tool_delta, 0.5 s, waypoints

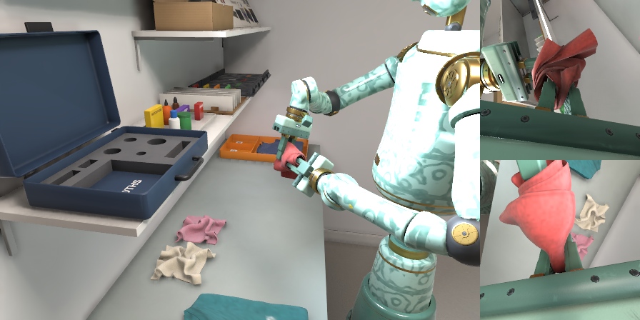R 134 391 979, -29 95 -14, -86 -32 -40, 13. L 160 389 920, -41 1 91, -58 77 -27, 13. Base. Camera 1606, 0 38 92, 100 0 0

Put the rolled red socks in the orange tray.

R500500500500500500496 L500499390501500566500
